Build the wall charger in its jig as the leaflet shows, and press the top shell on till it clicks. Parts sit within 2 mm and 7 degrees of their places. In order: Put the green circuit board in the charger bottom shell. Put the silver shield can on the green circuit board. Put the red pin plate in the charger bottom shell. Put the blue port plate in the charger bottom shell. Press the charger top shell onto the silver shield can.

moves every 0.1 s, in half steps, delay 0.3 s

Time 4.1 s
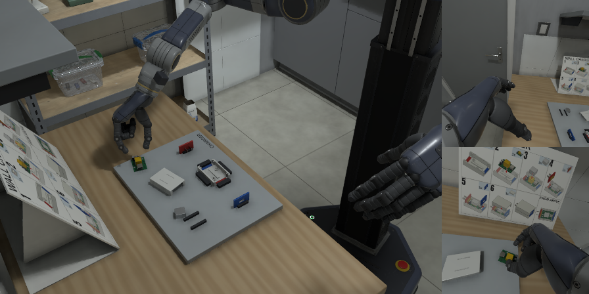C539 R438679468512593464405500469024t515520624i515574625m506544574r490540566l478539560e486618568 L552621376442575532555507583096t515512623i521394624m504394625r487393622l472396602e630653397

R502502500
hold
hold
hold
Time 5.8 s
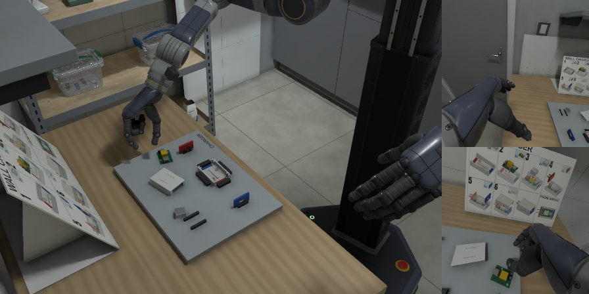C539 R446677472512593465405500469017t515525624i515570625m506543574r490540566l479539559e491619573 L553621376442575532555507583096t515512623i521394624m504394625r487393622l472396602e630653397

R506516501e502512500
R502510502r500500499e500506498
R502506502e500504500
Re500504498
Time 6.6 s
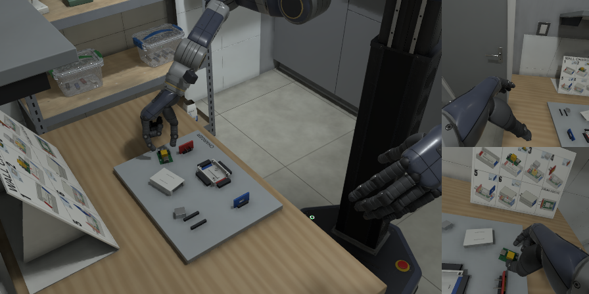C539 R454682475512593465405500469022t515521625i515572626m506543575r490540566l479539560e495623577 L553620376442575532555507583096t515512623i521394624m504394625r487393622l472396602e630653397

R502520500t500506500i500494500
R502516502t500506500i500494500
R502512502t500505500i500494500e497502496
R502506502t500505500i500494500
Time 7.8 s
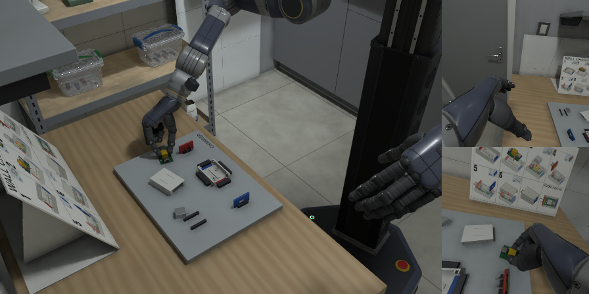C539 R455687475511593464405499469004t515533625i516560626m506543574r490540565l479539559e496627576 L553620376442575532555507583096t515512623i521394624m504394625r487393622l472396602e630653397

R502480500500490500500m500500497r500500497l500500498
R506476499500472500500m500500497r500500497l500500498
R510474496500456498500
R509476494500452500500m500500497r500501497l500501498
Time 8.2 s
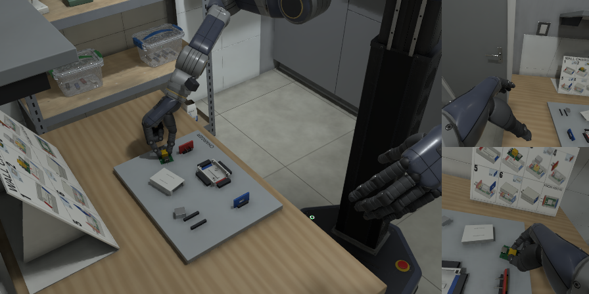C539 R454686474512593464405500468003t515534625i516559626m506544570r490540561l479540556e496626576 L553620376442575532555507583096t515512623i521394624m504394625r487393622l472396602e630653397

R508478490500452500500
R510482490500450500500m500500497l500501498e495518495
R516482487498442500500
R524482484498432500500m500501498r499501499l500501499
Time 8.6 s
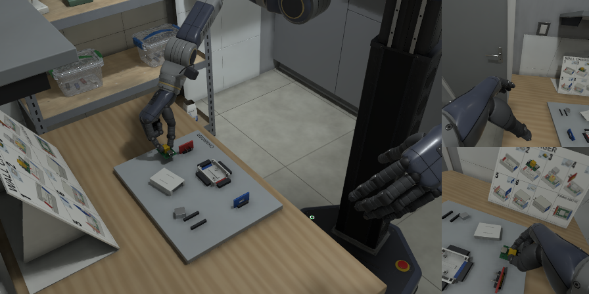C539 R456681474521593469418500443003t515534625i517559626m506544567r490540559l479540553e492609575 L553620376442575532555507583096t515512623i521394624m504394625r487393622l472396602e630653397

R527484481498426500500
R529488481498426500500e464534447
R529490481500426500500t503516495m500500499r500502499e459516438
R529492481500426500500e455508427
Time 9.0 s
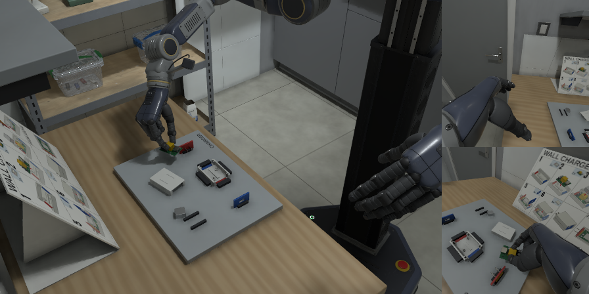C539 R460678471532593481449500414003t515534625i517559626m506544564r490541557l478541552e490617573 L553620376442575532555507583096t515512623i521394624m504394625r487393622l472396602e630653397

R531494480500426500500e456502420
R533494480500428500500e459498416
R533496480500428500500e464496411
R533498480500428500500e470492408
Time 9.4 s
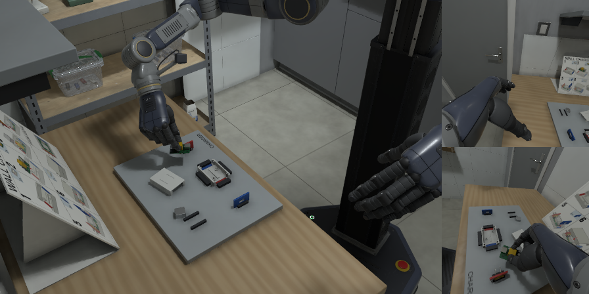C539 R466676468538593500502500400004t515534625i517559626m506545563r490543556l478542551e482622560 L553620376442575532555507583096t515512623i521394624m504394625r487393622l472396602e630653397

R533498480500428500500e475490405
R533500482500428500500e481492402
R533500482500428500500e489494404
R533502482500428502500e496492405
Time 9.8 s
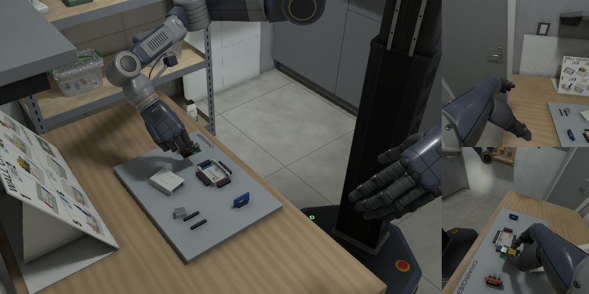C539 R472675464532593520554499416004t516534625i517559626m506545563r490543556l478542551e474621541 L553620376442575532555507583096t515512623i521394624m504394625r487393622l472396602e630653397

R534502484500428502500e500488407
R534504484500428500500e507490411
R532506486500428500500e511492415
R530508487500428500500e514472420
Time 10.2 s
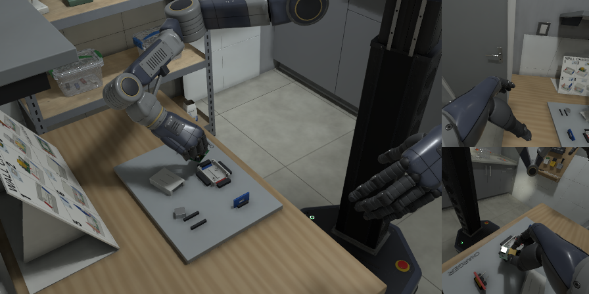C539 R478676460517593534590499457004t516534625i517559626m506545563r490543556l478542551e471620522 L553620376442575532555507583096t515512623i521394624m504394625r487393622l472396602e630653397

R529510489500428500500e518450418
R527510491500430500500e521452425
R519510495500442500500e521466444
R512510498500458500500e515482461
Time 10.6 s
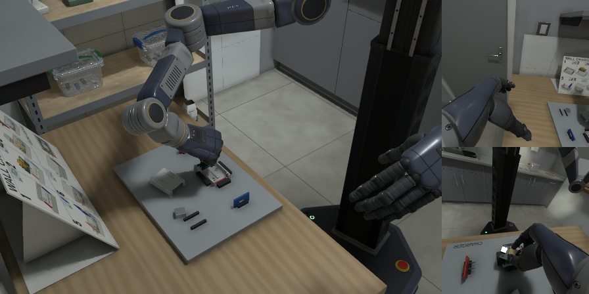C539 R484677457497593538599499510004t516534625i517559626m506545563r490543556l478542551e473616504 L553621376442575532555507583096t515512623i521394624m504394625r487393622l472396602e630653397

R504508501498472500500e510490476
R503510504500484500500
R502508502500494500500
R502508502
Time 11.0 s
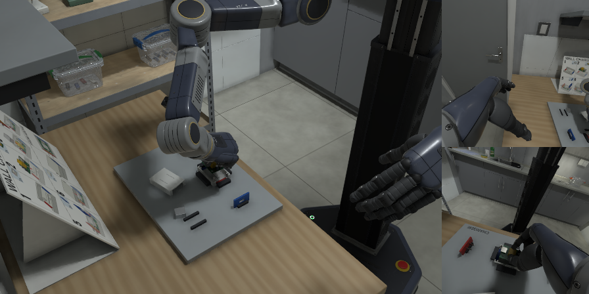C539 R488679455481592533586499552004t516534625i517559626m506545563r490543556l478542551e477608492 L553621376442575532555507583096t515512623i521394624m504394625r487393622l472396602e630653397

R500506502
R500504502
hold
hold
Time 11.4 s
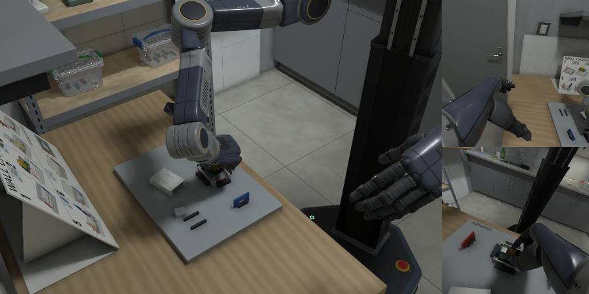C539 R488682455479593531581499558004t516534625i517559626m506545563r490543556l478542551e478608490 L553621376442575532555507583096t515512623i521394624m504394625r487393622l472396602e630653397

hold
R502502502t504516495
R503506504498498500500
R503508504
R501506504
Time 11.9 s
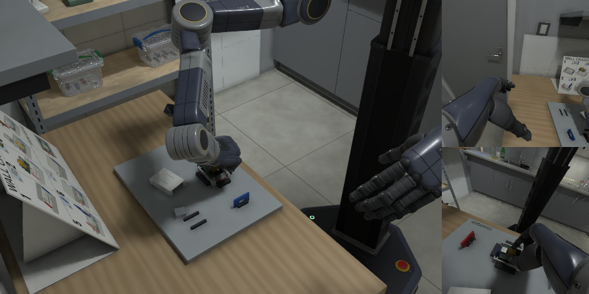C539 R488682455479593531582499558004t516534625i517559626m506545563r490543556l478542551e478608490 L553621376442575532555507583096t515512623i521394624m504394625r487393622l472396602e630653397

R500504502
R500504502
R500506502500498500500
R500506502t501516495
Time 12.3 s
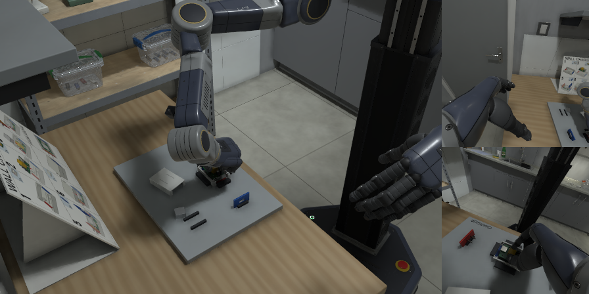C539 R488684455478593530581500559004t518533625i517559626m506545563r490543556l478542551e478609490 L553621376442575532555507583096t515512623i521394624m504394625r487393622l472396602e630653397

hold
R500502502
hold
hold
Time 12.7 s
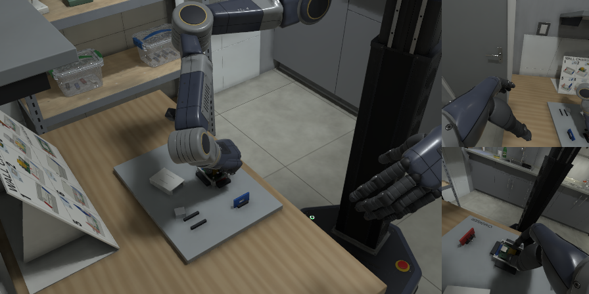C539 R488685455478593530581500559004t518534625i517559626m506545563r490543556l478542551e478610490 L553621376442575532555507583096t515512623i521394624m504394625r487393622l472396602e630653397

Rt501513496i501488496
R502498502t500505499i500495499
Rt500499500i500501500
R500494502t500498500i500502500
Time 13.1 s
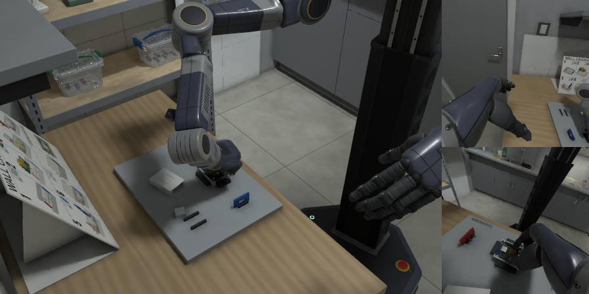C539 R488686455478593530581500559004t517533625i517559626m506545563r490543556l478542551e478610490 L553621376442575532555507583096t515512623i521394624m504394625r487393622l472396602e630653397

R500484502t500497500i500503500
R500474502t500496500i500504500
R500480502m500500502r500499501l500499501
Rt499499500i499502500r500499502l500500503
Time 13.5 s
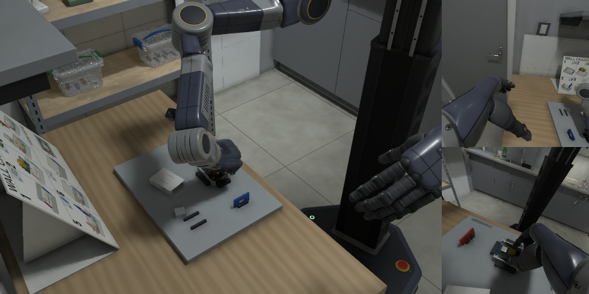C539 R488685455478593530581500559007t517531625i516561626m506545563r490543556l478542551e478610490 L553621376442575532555507583096t515512623i521394624m504394625r487393622l472396602e630653397

Rm500499507r500498506l501498505
Ri499500499m500499504r500499504l500499503
Rt499500499m500498505r500499507l501498504
Rm500499504r500499505
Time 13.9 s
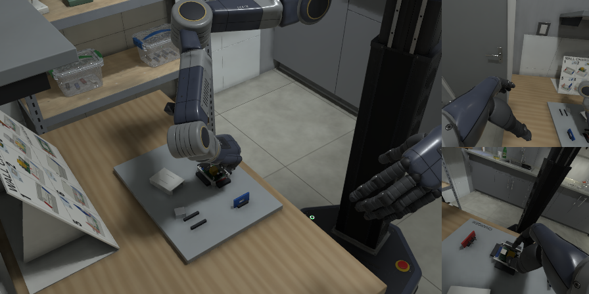C539 R488682455478593530581500559012t516528625i516565626m506544565r490542557l478541553e478608491 L553620376442575532555507583096t515512623i521394624m504394625r487393622l472396602e630653397

R503500504r500499503l501499503
Rm500500502r500500502
R501500504m500501502r500500501
Rl500500501e501496496
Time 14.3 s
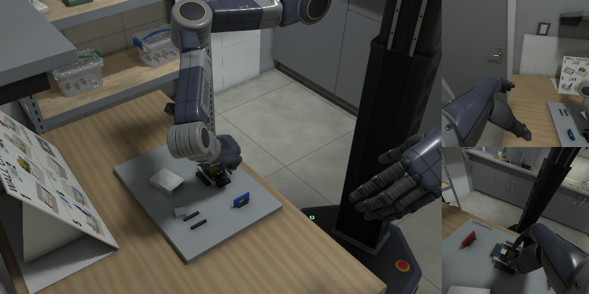C539 R488682455478593530581500559010t516529624i515565625m507542571r490540565l479539558e478608491 L553621376442575532555507583096t515512623i521394624m504394625r487393622l472396602e630653397

hold
Rm500501501
R500494500500504500500t500491500i500510500
R500488500500510500500
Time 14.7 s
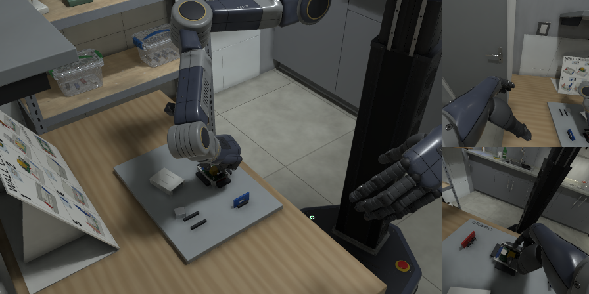C539 R488682455478593530581500559011t515528624i515565625m507543573r490540566l479539559e478608491 L553621376442575532555507583096t515512623i521394624m504394625r487393622l472396602e630653397

R495484495500522502500t500492500
R489482486502538502500
R484484476502552502500e501508494
R478488467502562502500e503510493
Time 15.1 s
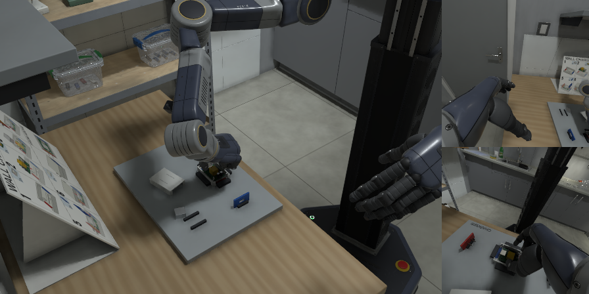C539 R488680455480593532584500555023t515521624i515574625m507544574r490540566l478539560e478608491 L553621376442575532555507583096t515512623i521394624m504394625r487393622l472396602e630653397

R473490462504566501500e506514491
R471492460504566499500
R470494459502566500500
R470498459502568500500
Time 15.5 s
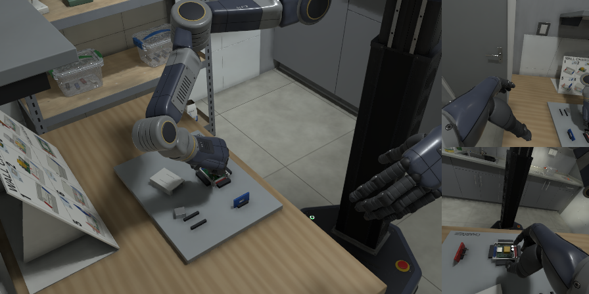C539 R484677449493592539599500516026t515519624i515575625m507544574r490540566l479539560e477609491 L553621376442575532555507583096t515512623i521394624m504394625r487393622l472396602e630653397

R468498459504568499500
R468502459504568499500
R470502459502566500500e497508509
R471504460502566500500
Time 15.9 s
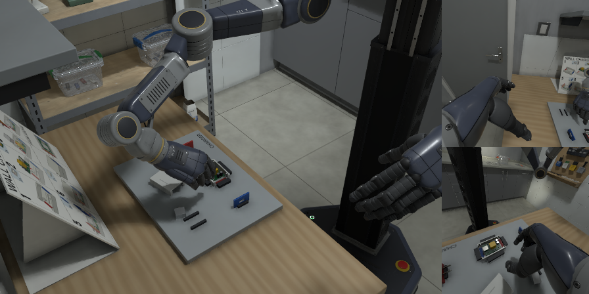C539 R478676439515590540594499466026t515519624i515575625m507544574r490540566l479539560e478613490 L553621376442575532555507583096t515512623i521394624m504394625r487393622l472396602e631653397

R473508464502568498500
R476512468502568498500
R479512475502560498500
R487510484500548498500
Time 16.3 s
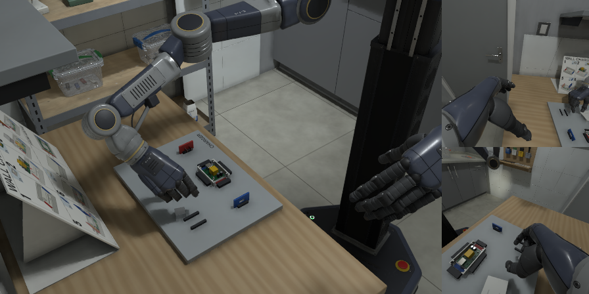C539 R472677429534589530565500424026t515519624i515575625m507544574r490540566l479539560e478616492 L553621376442575532555507583096t515512623i521394624m504394625r487393622l472396602e630653397

R495512493498532500500
R500512498498520500500
R502510500500510500500
R502508502
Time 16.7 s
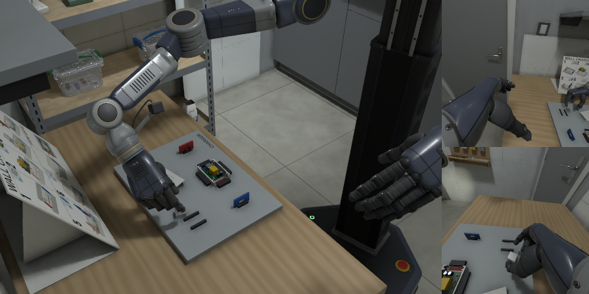C539 R468680424546588514529500404026t515519624i515575625m507544574r490540566l479539560e474619503 L553620376442575532555507583096t515512623i521394624m504394625r487393622l472396602e630653397

R502508502
hold
R502502502
hold
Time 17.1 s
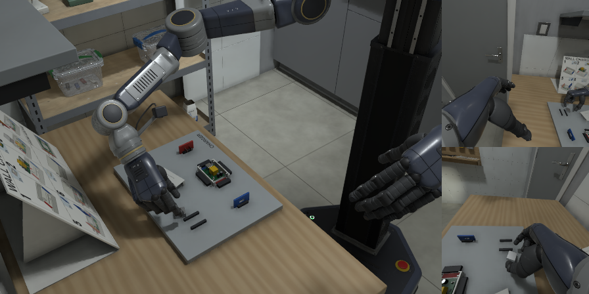C539 R468682423547588511523500403026t515519624i515575625m507544574r490540566l479539560e473620507 L553621376442575532555507583096t515512623i521394624m504394625r487393622l472396602e630653397

hold
hold
R500508500t500505500i500496500
R498516500
R500518500500498500500t500505500i500496500
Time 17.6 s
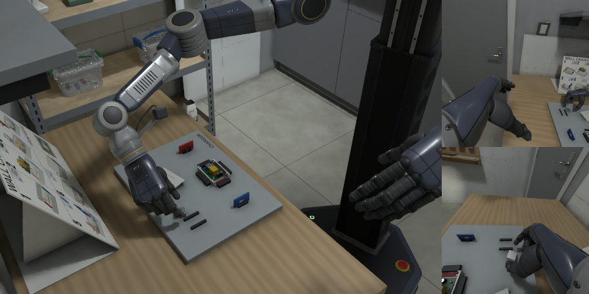C539 R468683423546588511523500403026t515519624i515575625m507544574r490540566l479539560e473621507 L553621376442575532555507583096t515512623i521394624m504394625r487393622l472396602e630653397

R500514500t500504500i500496500
R502510502i500496500
R502506502t500503500i500496500
Rt500503500i500496500
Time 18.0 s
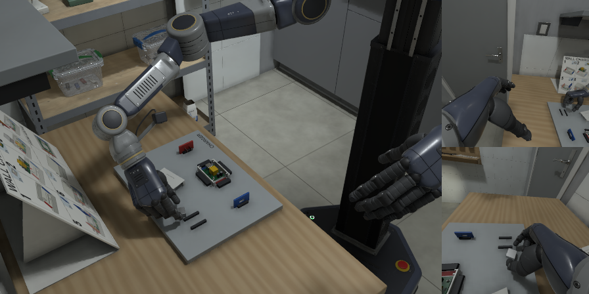C539 R468686423546588511524500403019t515524624i515571625m507544574r490540566l479539560e474623505 L553621376442575532555507583096t515512623i521394624m504394625r487393622l472396602e630653397

Rt500503500i500496500
Rt500504500i500496500
Ri500496500
Rt499504500i500495500
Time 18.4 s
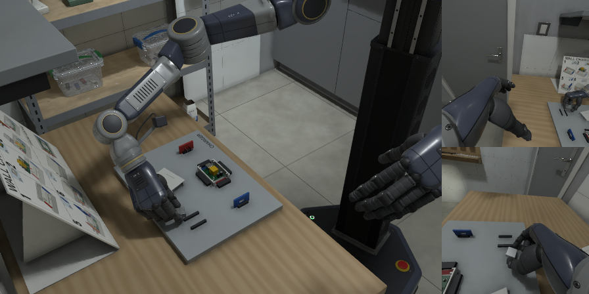C539 R468688423546588512524500403014t516527624i515567625m507544574r490540566l479539560e475624504 L553620376442575532555507583096t515512623i521394624m504394625r487393622l472396602e630653397

Rt499499500i500499500
Rt500504499i501495499r500500499
Rt501509498i502491497m500500497r500500497l501501498e504516499
Rt501512497i502487496e506528501
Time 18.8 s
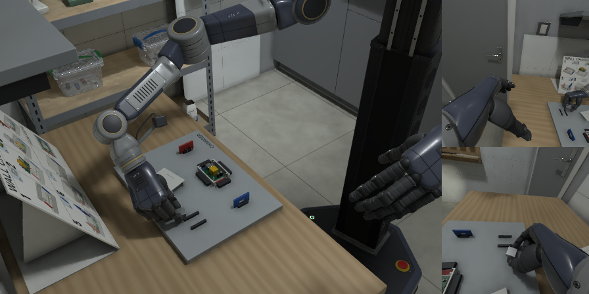C539 R468688423546588512524500403009t515530624i515564626m507544574r490540566l479539560e475624504 L553621376442575532555507583096t515512623i521394624m504394625r487393622l472396602e630653397

R503500504m500500497r500500497l501501497e510534500
Rt501512496i502486495m500500497r500500497e512534498
Rt501508497i501491497m500500497l500500498e513532494
Rt501504499i501495499m500500497r500500497l500500498e515532491
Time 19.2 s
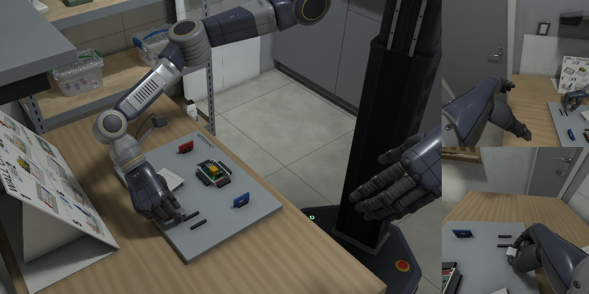C539 R467688422546588511524500403007t515532624i516563625m507544572r490540564l479539558e475627505 L553621376442575532555507583096t515512623i521394624m504394625r487393622l472396602e630653397

Rt501505499m500500497l500500498e514530489
Ri501496499m500500497r500501498l500501498e516528489
Rl500501498e518528487
Re518526485
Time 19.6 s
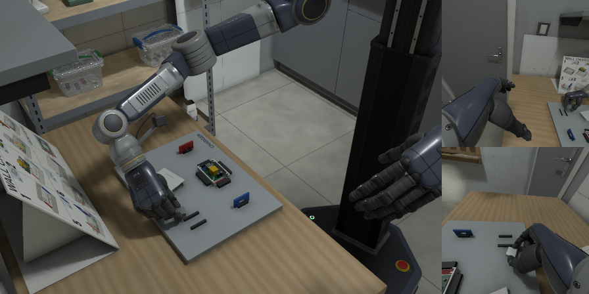C539 R468688423546588511524500403008t515531624i515562625m507544568r490540561l479540555e477634505 L553620376442575532555507583096t515512623i521394624m504394625r487393622l472396602e630653397

Rr499501499e517524483
Re519522482
Rt500507498i500494498m500500499e519520480
R504494501t500506499i500495499e517516483
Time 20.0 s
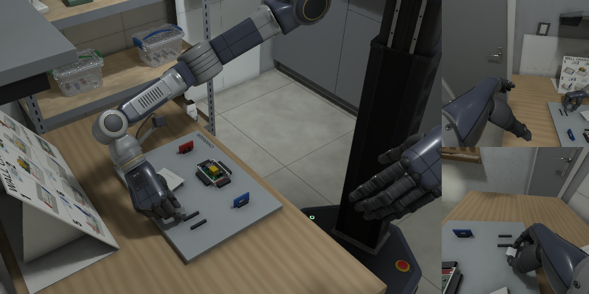C539 R467688423546588511524500403008t516530624i516563625m507544566r490541559l478541553e481640503 L553621376442575532555507583096t515512623i521394624m504394625r487393622l472396602e630653397

R503482504500504500500e511514494
R506470509500512500500
R510460525500526500500
R517456538500538500500t501505498
